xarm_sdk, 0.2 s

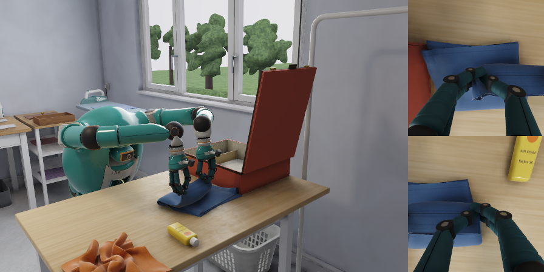R 657 -79 99, 15 1 -99, 4 -100 0, 0, tips 0 -4 145, 12 -2 145, -12 9 148. L 655 69 101, 14 -1 -99, -6 -100 0, 0, tips 0 14 143, 12 9 142, -12 -2 147. Base. Camera 1547 -903 624, -66 71 -25, 73 68 -1
right.set_servo_cartesian([657.3, -78.9, 98.9, 180.0, -8.8, 2.5])
right.set_gripper_position(0)
right.move_thumb(0.0, -3.7, 145.4)
right.move_index(11.5, -2.1, 145.2)
right.move_middle(-11.5, 8.8, 148.1)
left.set_servo_cartesian([654.9, 69.3, 100.7, 179.8, -8.1, -3.3])
left.set_gripper_position(0)
left.move_thumb(0.0, 13.5, 143.2)
left.move_index(11.5, 9.0, 142.1)
left.move_middle(-11.5, -2.3, 146.8)
base.move(0.0, 0.0, 0.0)

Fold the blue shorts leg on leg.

right.set_servo_cartesian([664.8, -76.9, 83.7, 179.8, -6.0, 3.0])
right.move_thumb(0.0, 10.2, 138.2)
right.move_index(11.5, -8.9, 141.5)
right.move_middle(-11.5, -5.5, 141.8)
left.set_servo_cartesian([662.8, 71.3, 86.8, 180.0, -5.5, -3.0])
left.move_thumb(0.0, 6.8, 140.7)
left.move_index(11.5, 9.5, 142.1)
left.move_middle(-11.5, 8.2, 141.5)
base.move(-0.2, 0.0, 0.0)
